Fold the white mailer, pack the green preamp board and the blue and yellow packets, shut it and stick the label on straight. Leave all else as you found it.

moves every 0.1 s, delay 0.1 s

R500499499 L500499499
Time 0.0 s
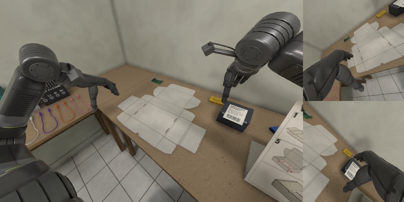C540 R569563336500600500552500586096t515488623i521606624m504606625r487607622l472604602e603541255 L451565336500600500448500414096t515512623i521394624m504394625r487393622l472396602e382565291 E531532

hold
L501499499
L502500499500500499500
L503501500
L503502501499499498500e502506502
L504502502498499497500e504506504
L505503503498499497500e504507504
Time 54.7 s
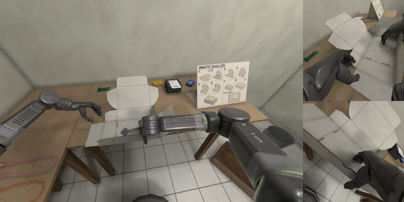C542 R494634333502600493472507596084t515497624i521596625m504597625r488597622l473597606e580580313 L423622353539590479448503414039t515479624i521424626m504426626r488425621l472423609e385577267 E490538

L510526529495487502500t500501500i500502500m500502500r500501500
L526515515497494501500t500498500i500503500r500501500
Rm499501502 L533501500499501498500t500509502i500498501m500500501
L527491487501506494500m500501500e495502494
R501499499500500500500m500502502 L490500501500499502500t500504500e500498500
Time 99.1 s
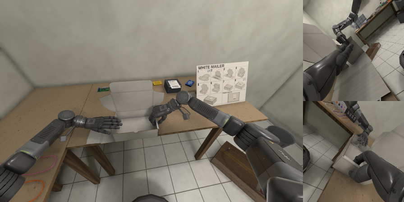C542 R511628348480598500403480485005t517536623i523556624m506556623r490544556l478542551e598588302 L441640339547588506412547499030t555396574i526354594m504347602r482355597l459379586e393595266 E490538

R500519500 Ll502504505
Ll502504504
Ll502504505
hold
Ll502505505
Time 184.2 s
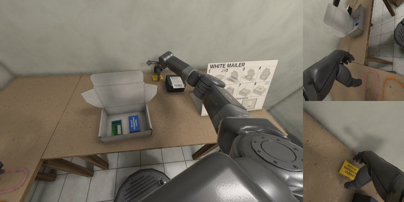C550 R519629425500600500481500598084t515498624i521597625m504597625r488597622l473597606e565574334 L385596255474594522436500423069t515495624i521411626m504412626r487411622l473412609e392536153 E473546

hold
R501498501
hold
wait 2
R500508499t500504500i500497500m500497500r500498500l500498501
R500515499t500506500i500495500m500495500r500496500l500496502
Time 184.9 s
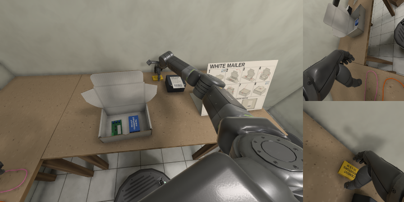C550 R520629425500600500481500598084t515498624i521597625m504597625r488597622l473597606e565574334 L385596255474594522436500423069t515495624i521411626m504412626r487411622l473412609e392536153 E473546

R500513499t500506500i500495500m500495500r500496500
Rt499506500i500495500m500495500r500496500l500496502
Rt499506500i500495500m500495500r500495500l500496502
R501499500t500506500i500495500m500495500l500496501
Rt500505500i500495500m500495500r500495500l500496501
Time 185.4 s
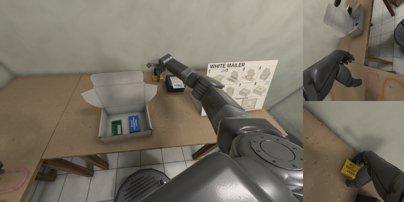C550 R519633425500600500481500598066t515507624i521588625m504589625r488590622l473591609e564576334 L385596255474594522436500423069t515495624i521411626m504412626r487411622l473412609e392536153 E473546

Rt500505500i500495500m500495500r500495500l500497500
Rt500505500i500495500m499495500r500495500l499500499
Ri500495500m499495500r500495500l499502499
Rt500504500i500495500m500495500r500495500l499503498
Rt500504500i500495500m500495500r500495500l499503498
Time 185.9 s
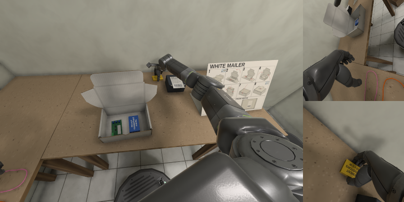C550 R519633425500600500481500598051t515514624i521580625m504581625r488583622l473583611e564576334 L385596255474594522436500423069t515495624i521411626m504412626r487411622l473412609e392536153 E473546

Ri500495500m500495500r500495500l499504498
Rt500499500i499500500m500495500r500495500l499508498
Rt500504500i500498500m501500500r500494500
Rt501511499i500496500m500500499
Rt501517498i500493499m500499499r500498500
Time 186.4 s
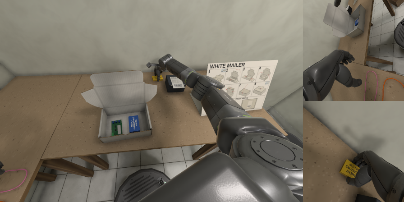C550 R519633425500600500481500598047t515515624i521577625m504577625r488576622l472589609e564576334 L385596255474594522436500423069t515495624i521411626m504412626r487411622l473412609e392536153 E473546

R500488500t500515498m500497499
R498468499t500515498i500491499m500495500r500497499
R497450498t499514498r500497499
R496443495500499500500l500499500
R501449482500495500500m500497499
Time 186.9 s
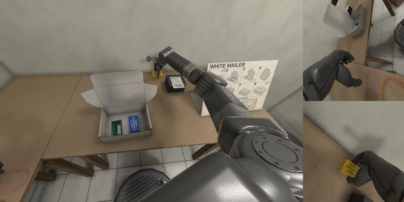C550 R518620424500600500481500598045t516517625i521577626m504577625r487576622l472590609e566572334 L385596255474594522436500423069t515495624i521411626m504412626r487411622l473412609e392536153 E473546

R508460463500490500500e545489491
R517474446500487500500r500498500l500498500e561493481
R521485436499484500500e564494474
R522491431499483500500e562492469
R522494431499482500500
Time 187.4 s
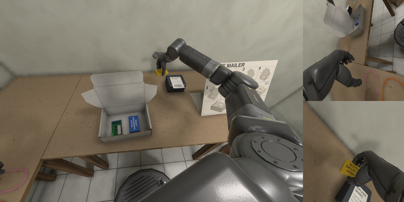C550 R524604402500600501462499592045t515517625i521576626m504577625r487576622l472587609e588567328 L385597255474594522436500423069t515495624i521411626m504412626r487411622l473412609e392536153 E473546

R521494431499482500500l500499500
R521495431499481500500
R517495430498479500500
R511496429498476500500l500499500
R502497429499471501500
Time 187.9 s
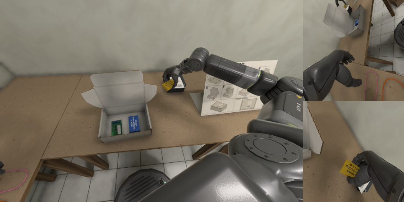C550 R533602368501600501434500575045t515517625i521576626m504577625r487576622l472586609e614558310 L385597255474594522436500423069t515495624i521411626m504412626r487411622l473412609e391536153 E473546

R495499430499466501500
R486500432499463500500
R476501434499462500500l500499500
R462503444498465500500
R448506460498470500500
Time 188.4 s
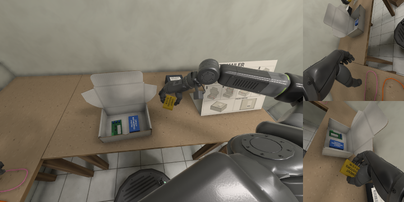C550 R527601334500600501403500526045t515517625i521576626m504577625r487576622l472585609e623549299 L385597255474594522436500423069t515495624i521411626m504412626r487411622l473412609e391536153 E473546

R436508475499476500500e452545554
R430509486499482501500r501497499l500499500
R429508491500485501500
R429509492500486500500
R444506493500489500500
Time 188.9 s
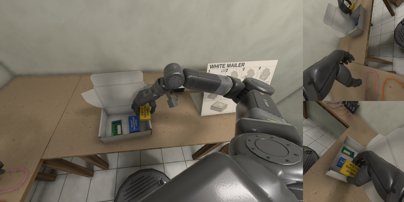C550 R495605323500600500401500490045t515517625i521576626m504577625r488576622l472583609e599568321 L385597255474594522436500423069t515495624i521411626m504412626r487411622l473412609e392536153 E473546

R470503496500494500500
hold
hold
hold
R501499500500500501500r500498500l500499500
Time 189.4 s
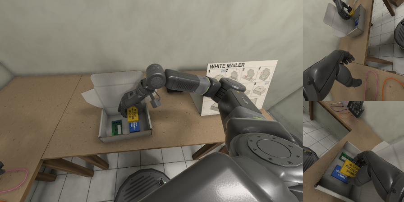C550 R484607322501600500402501482045t515517625i521576626m504577625r488576621l472583609e583574329 L385597255474594522436500423069t515495624i521411626m504412626r487411622l473412609e392536153 E473546

hold
R501509501
R502526501
R502540500
R502543500
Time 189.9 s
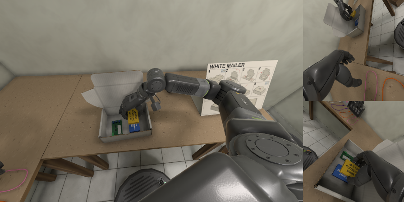C550 R485613322500600500402500482045t515517625i521576626m504577625r488577622l472582609e584576328 L385597255474594522436500423069t515495624i521411626m504412626r487411622l473412609e392536153 E473546

R502537500
R502528500e503507495
R501516500
hold
hold
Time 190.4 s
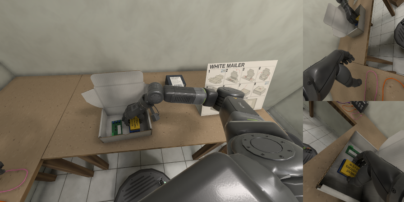C550 R485628322500600500402500482045t515517625i521576626m504577625r488577622l472582609e585582325 L385597255474594522436500423069t515495624i521411626m504412626r487411622l473412609e392536153 E473546

hold
Rt499511498i499494499m500498500r500498500l500499500 L506498509499499497500
R501500501t500504500i500498500m500499500r500499500 L511497517498499493500
Rt500499500i500501500m500501500r500501500l500501500 L514497522497499491500
R500499501t500499500i500501500m500501500l500502500 L514497522498499492500
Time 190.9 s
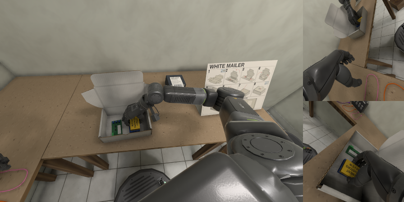C550 R485628322500600500402500482046t515516625i521577626m504577625r488577622l472582609e585582325 L388596259479596520437503423069t515495624i521411626m504412626r487411622l473412609e389537156 E473546

R500491500t500499500i500502500m500502500r500502500l500503500 L514496522498498492500
R500480500t500498500i500502500m500503500r500503500l500503500 L514496522498498491500
R501468500t500495500i500506500m500506500r500506500l500506500 L514497522497499491500
R501459500500501500500t500493500i500508500m500507500r500508500l501504500 L515497522497499492500
R502453501500505502500i500506500l501501500 L514496522498498492500
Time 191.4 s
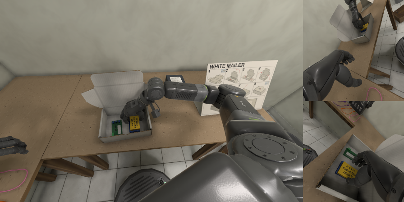C550 R485619322500600500402500482056t515511625i521582626m504583625r488582622l472589609e585579326 L396595269494599515439508421069t515495624i521411626m504412626r487411622l473412609e381544167 E473546

R503451502499509504500 L514496521498498491500
R506454502499516507500 L514497521498499491500
R507460502499521508500l500501500 L514497520498499492500
R506475501500516506500 L510497513
hold
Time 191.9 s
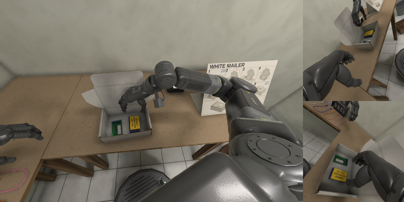C550 R487597322491600501401491506064t515507625i521586626m504586625r488587622l473589609e590571326 L403594280508599511443514419069t515495624i521411626m504412626r487411622l473412609e376552179 E473546

L501499500500500500500
hold
hold
hold
B499500499
B493504490
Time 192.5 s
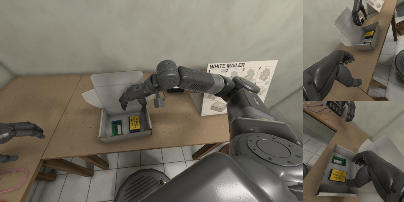C550 R487596322490599501401490508064t515507625i521586626m504586625r488587622l473589609e591571326 L403594280508599511443514419069t515495624i521411626m504412626r487411622l473412609e375553180 E473546

B481512474
B469520456
B460527443
B456530438
B456529439
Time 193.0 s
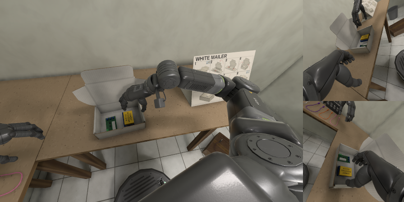C551 R487596321490599501401490508064t515507625i521586626m504586625r488587622l473589609e591570325 L403594279508599511443513419069t515495624i521411626m504412626r487411622l473412609e375552178 E473546

B462525446
R499501504499500500500 B471519459
B483511476
hold
hold
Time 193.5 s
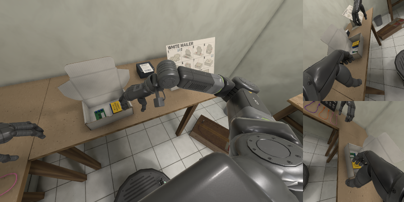C550 R487596323490599501401490508064t515507625i521586626m504586625r488587622l473589609e591571328 L403594281508599512443514419069t515495624i521411626m504412626r487411622l473412609e375553182 E473546

hold
hold
hold
hold
hold
